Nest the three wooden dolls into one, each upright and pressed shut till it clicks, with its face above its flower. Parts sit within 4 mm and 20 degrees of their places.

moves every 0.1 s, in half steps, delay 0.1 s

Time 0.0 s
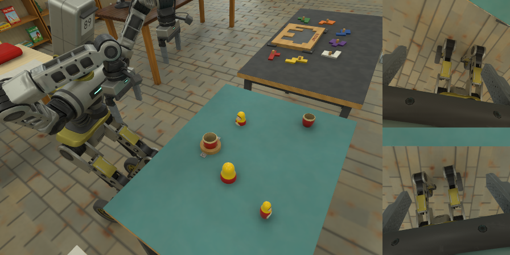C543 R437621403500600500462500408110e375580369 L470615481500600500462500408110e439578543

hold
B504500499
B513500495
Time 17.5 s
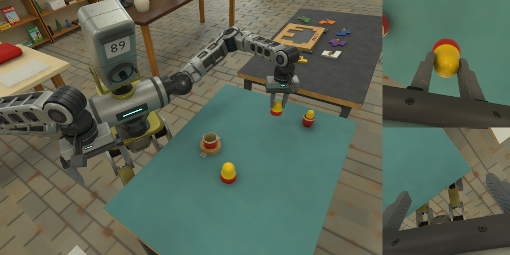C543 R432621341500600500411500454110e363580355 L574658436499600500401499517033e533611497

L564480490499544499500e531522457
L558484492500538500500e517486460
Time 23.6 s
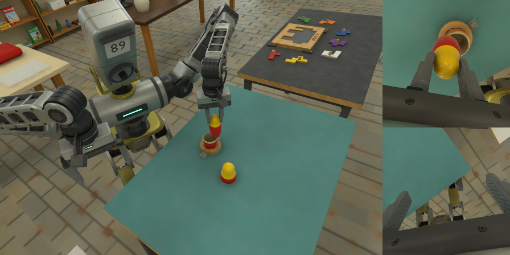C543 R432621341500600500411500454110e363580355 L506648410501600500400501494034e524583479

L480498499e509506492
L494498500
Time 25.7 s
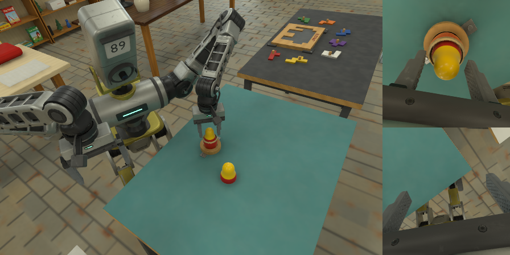C543 R432621341500600500411500454110e363580355 L502665410500600500400500492058e529585473

L503450492
L506438480500500500513
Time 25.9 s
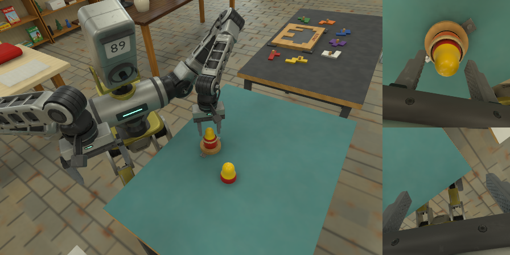C543 R432621341500600500411500454110e363580355 L502662410500600500400500492058e528585474

L517456451e500488467
L530482423e514496433
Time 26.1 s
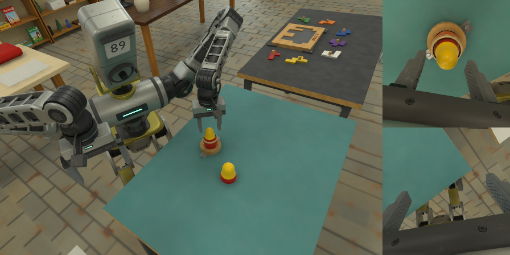C543 R432621341500600500411500454110e363580355 L503655408500600500400500492066e527584474

L536500409e523506416
L533508409e524516415
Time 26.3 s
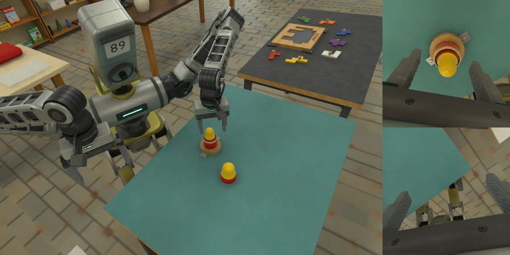C543 R432621341500600500411500454110e363580356 L506652400500600500400500492071e528583467

L533514415e526528419
L533518420e522532427
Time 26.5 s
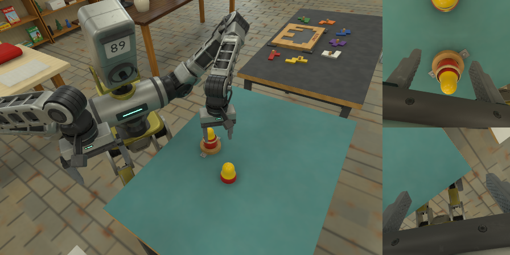C543 R432621341500600500411500454110e363580355 L510653390500600501400500493071e531585457

L523518440e516528447
L513512464e513524466
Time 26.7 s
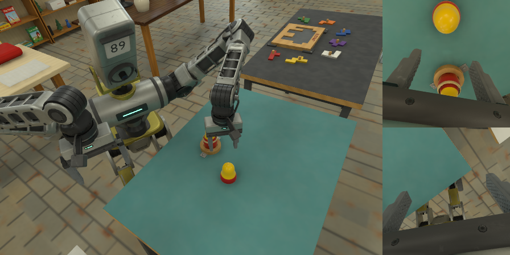C543 R432621341500600500411500454110e363580355 L513655381500600501400500492071e533588449

L506506483e509514486
hold
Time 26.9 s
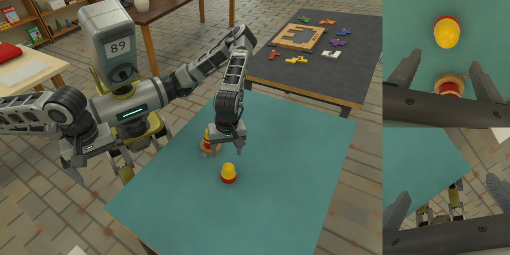C543 R432621341500600500411500454110e363580355 L515656377500600501400500493071e535591445

hold
hold
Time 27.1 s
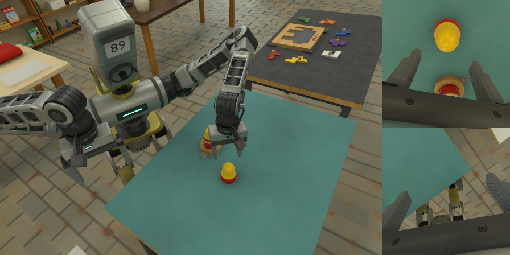C543 R432621341500600500411500454110e363580355 L515657376500600500400500492071e535591445

L500508494
L502522487
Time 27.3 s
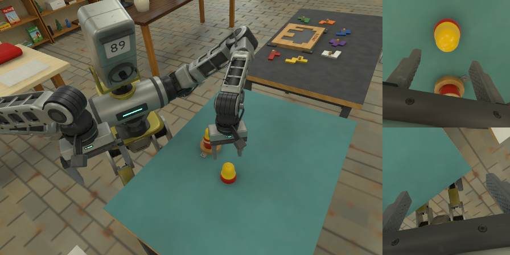C543 R432621341500600500411500454110e363580355 L515657376500600500400500492071e535591445

L503538483
L502548485
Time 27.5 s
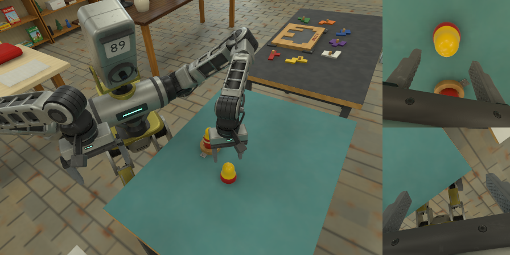C543 R432621341500600500411500454110e363580355 L515660374500600500400500492071e535592443

L499550490
L500548497
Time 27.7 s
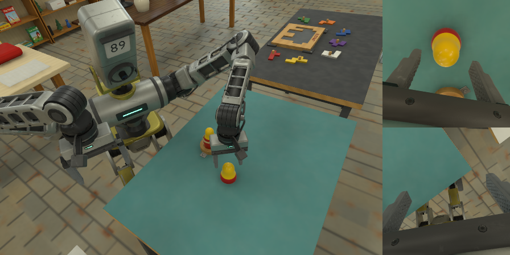C543 R432621341500600500411500454110e363580355 L515666373500600500400500493071e536593440

L500538500
L500528500500500500460
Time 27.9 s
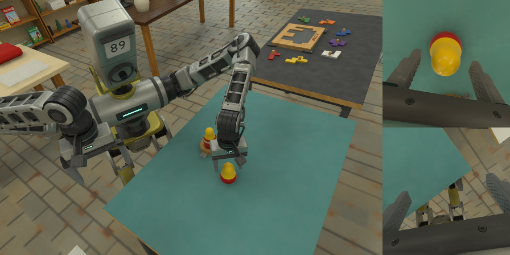C543 R432621341500600500411500454110e363580355 L515671373500600500400500492071e536595439

L500514500500500500460
L500504500500500500460
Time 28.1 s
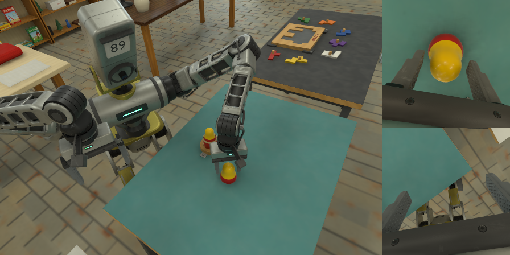C543 R432621341500600500411500454110e363580355 L515673373500600500400500492047e536596438

L500500500500500500490
L500498500500500500490
L500486500500498500490
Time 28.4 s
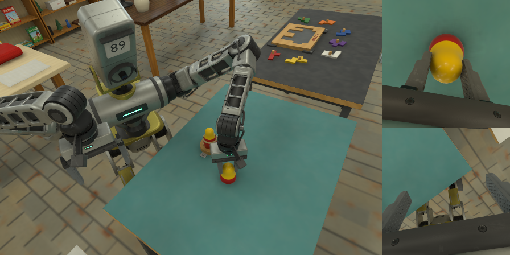C543 R432621341500600500411500454110e363580355 L515673373500600500400500492042e536596438

L498470504
L494448520500490500500
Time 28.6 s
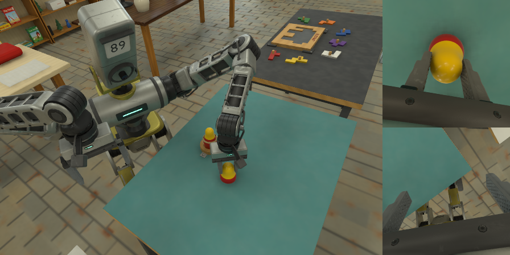C543 R432621341500600500411500454110e363580355 L515672373500600500400500492042e536595438

L487432536500482500500
L483424549500476500500
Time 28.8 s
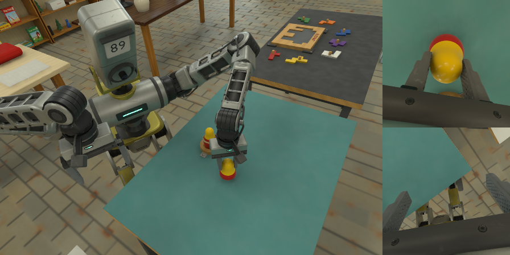C543 R432621341500600500411500454110e363580355 L515667374500600500401500489042e536593441

L480426557500472500500
L476430566500468500500
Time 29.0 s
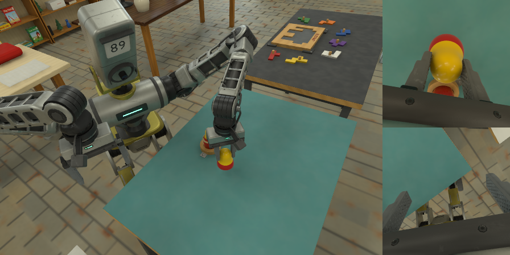C543 R432621341500600500411500454110e363580355 L513658380500600500402500480042e535590447

L475436570501464501500e493492566
L472448575501462501500e495500568
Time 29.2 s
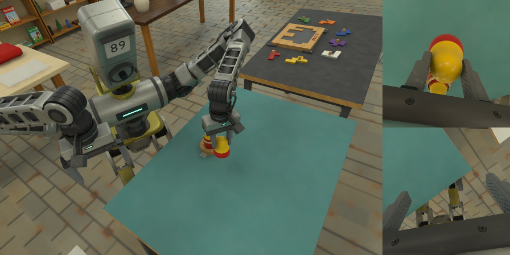C543 R432621341500600500411500454110e363580355 L510650387500600499405500468042e534588455

L470462580503460500500e493502569
L472482581503460500500e496512566
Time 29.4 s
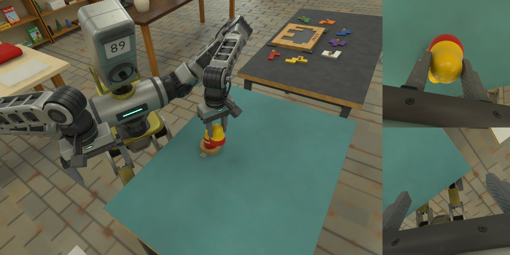C543 R432621341500600500411500454110e363580355 L507644395500600499411500455042e533588463

L473504574500464500500e502522558
L483520546500476500500
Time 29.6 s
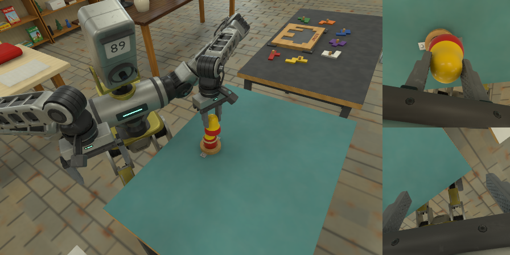C543 R432621341500600500411500454110e363580355 L504642404500600500419500442042e533589470

L494526517
L500520500
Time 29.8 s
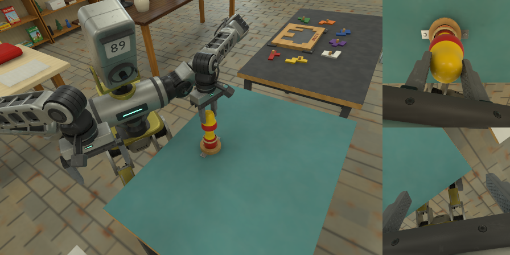C543 R432621341500600500411500454110e363580355 L502643409501600499424500435042e533592475

L501508499
L500500500
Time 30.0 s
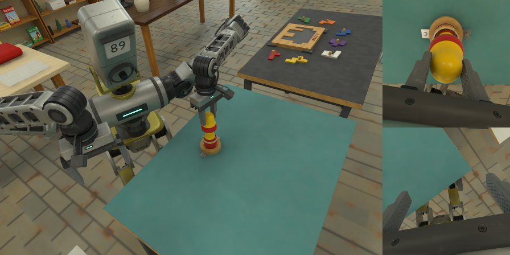C543 R432621341500600500411500454110e363580355 L502646410500600500426500433042e534592475

hold
L500502500
L500510500
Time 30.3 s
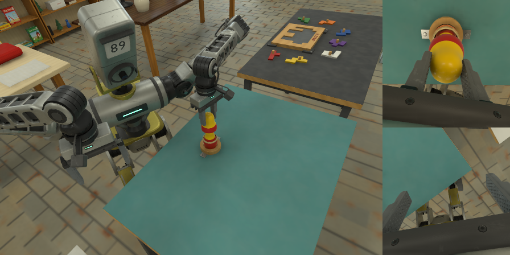C543 R432621341500600500411500454110e363580355 L502646410500600500425500433042e534592475

L500522500
L500536500501498501500
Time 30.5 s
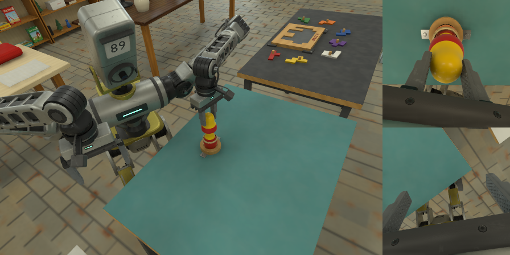C543 R432621341500600500411500454110e363580355 L502647410500600500425500433042e534593475

L500544500
L500542500
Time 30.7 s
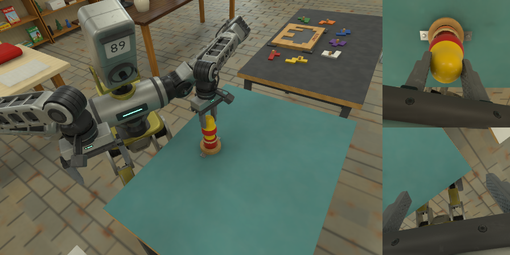C543 R432621341500600500411500454110e363580355 L502651410500600500426500433042e535593474

L500536500
L500528500
